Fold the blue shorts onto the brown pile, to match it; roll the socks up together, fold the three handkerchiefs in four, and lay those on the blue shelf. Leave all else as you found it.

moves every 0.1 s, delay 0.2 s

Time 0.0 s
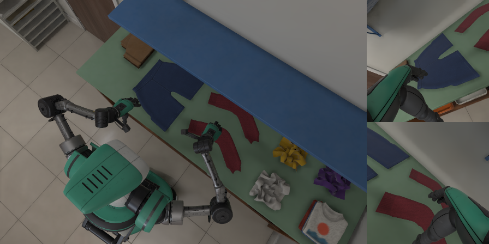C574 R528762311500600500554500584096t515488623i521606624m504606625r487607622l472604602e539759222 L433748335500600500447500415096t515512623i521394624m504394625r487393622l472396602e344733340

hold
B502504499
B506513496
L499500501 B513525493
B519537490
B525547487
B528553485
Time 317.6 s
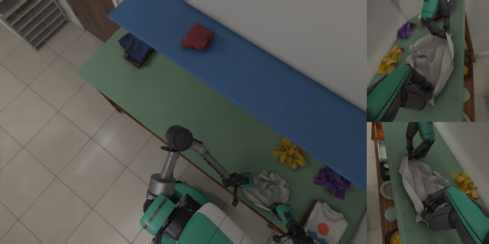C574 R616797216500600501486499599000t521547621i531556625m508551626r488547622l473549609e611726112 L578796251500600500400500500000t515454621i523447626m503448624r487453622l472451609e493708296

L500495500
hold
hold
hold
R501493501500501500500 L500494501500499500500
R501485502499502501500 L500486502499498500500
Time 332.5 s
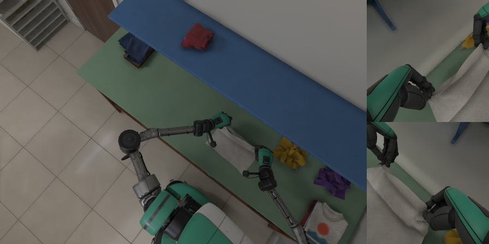C574 R598784295502590544524457587000t518549621i521561627m504545624r488547622l473549609e627751174 L559781331542590513421543456000t515452620i523448626m505446625r487453622l472451609e438729296

R505507507512504497500 L506509509506496489500
R500505499510502498500 L499507500505498491500
R496503493508499498500e498509489 L493503492505501493500
R491501486506497497500 L488501485505503495500
R488501482505497497500 L485501481504503496500
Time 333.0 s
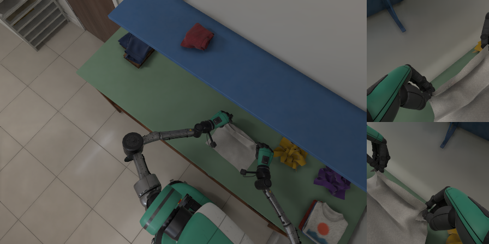C574 R600788298509579561526439575000t518549621i521561627m504545624r488547622l473549609e623762172 L562785335557579524433561457000t515452620i523448626m505446625r487453622l472451609e437744294

R487501481505497498500 L485502479503503497500
R488502483503497499500 L486503480503503497500
R489503485502497499500 L487504482502503498500
R490504486500497498500 L488505484501503500500e487495492
R491504487 L490506486501503501500e491493495
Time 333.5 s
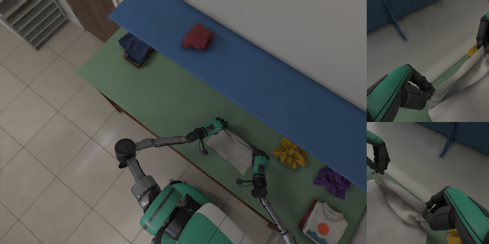C574 R595788291509574566520434572000t518549621i521561627m504545624r488547622l473549609e623764165 L555786326562574526435567464000t514452620i523448626m505446625r487453622l472451609e430747288

R493504489500498499500 L491505487
R495504492 L493505490
R496502495500499500500 L495503493500501500500
R498501497
hold
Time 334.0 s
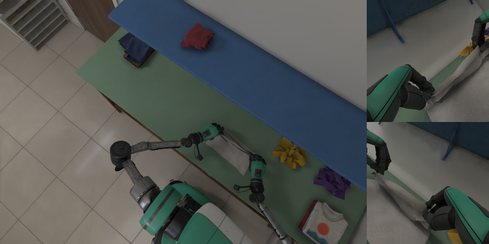C574 R591790285508574567516433572000t518549621i521561627m504545624r488547622l473549609e622765160 L550789320562574525433567467000t514452620i523448626m505446625r487453622l472451609e425745285

hold
R500500500
L500500499
R498500498500499500500 L498501497
R497500496500499499500 L496502495501501500500
R495502493 L494503492
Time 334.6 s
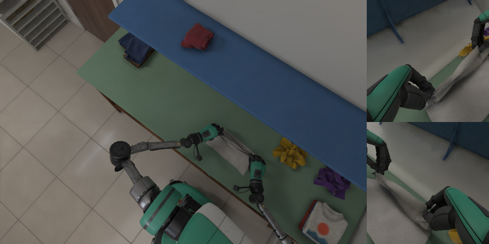C574 R590791285508574566515433573000t518549621i521561627m504545624r488547622l473549609e622765159 L550790319562574524433567467000t514452620i523448626m505446625r487453622l472451609e424745285

R494503491500499499500 L493505489
R493503489 L492506488500501500500
R492503489499499499500e501497494 L491506489501502500500
R492504489499498499500e502496495 L491506489500502501500
R492504490499498500500 L491505489500502502500
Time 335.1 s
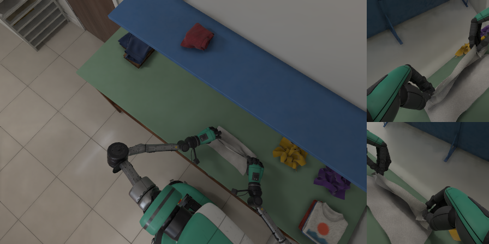C574 R588792281508574566514433573000t518549621i521561627m504545624r488547622l473549609e622765157 L546792315563574524432567469000t514452620i523448626m505446625r487453622l472451609e422743283

R493505490498498501500 L492505490499502502500
R494503492498498500500 L494503491499502502500
R496503493498498500500 L495503493
R497502495 L496502495499501501500
R498501497
